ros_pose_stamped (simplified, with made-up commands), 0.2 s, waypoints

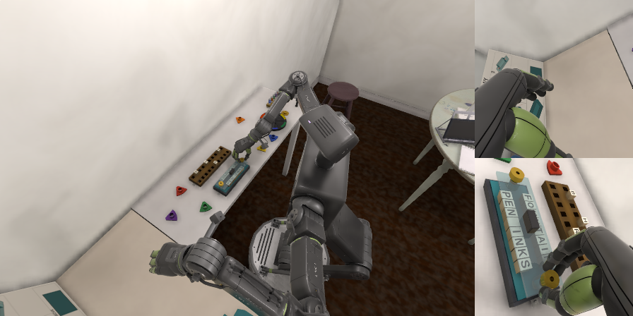R 384 -159 68, -1 1 -100, 85 53 0, 19, tips 15 30 124, 24 63 126, 6 65 125, -10 40 66, -21 39 59. L 349 491 380, 0 0 -100, -100 0 0, 96, tips 15 12 123, 21 -106 124, 4 -106 125, -13 -107 122, -28 -104 102. Base. Camera 131 643 1087, 21 -60 -77, -94 -33 0
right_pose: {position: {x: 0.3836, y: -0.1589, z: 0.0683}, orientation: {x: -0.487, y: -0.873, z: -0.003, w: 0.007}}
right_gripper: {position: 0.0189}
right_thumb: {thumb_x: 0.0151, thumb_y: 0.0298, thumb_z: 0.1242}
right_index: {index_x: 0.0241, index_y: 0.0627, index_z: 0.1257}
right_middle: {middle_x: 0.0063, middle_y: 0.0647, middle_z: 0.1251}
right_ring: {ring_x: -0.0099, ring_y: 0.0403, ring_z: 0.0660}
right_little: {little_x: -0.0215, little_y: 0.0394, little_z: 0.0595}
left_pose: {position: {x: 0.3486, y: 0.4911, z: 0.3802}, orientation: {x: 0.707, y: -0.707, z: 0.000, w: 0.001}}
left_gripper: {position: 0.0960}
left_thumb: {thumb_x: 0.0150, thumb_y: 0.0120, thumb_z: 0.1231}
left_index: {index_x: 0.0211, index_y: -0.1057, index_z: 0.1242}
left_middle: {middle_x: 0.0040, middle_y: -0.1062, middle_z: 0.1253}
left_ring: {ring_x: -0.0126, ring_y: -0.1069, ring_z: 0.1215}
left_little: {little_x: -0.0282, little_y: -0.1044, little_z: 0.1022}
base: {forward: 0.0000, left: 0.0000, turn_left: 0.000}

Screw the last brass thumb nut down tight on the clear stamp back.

right_pose: {position: {x: 0.3843, y: -0.1592, z: 0.0677}, orientation: {x: -0.525, y: -0.851, z: -0.001, w: 0.004}}
right_gripper: {position: 0.0030}
right_thumb: {thumb_x: 0.0151, thumb_y: 0.0350, thumb_z: 0.1229}
right_index: {index_x: 0.0232, index_y: 0.0575, index_z: 0.1243}
right_middle: {middle_x: 0.0063, middle_y: 0.0616, middle_z: 0.1239}
right_ring: {ring_x: -0.0099, ring_y: 0.0403, ring_z: 0.0631}
right_little: {little_x: -0.0210, little_y: 0.0394, little_z: 0.0570}
left_pose: {position: {x: 0.3487, y: 0.4911, z: 0.3801}, orientation: {x: 0.707, y: -0.707, z: 0.000, w: 0.000}}
base: {forward: 0.0000, left: -0.0001, turn_left: 0.000}
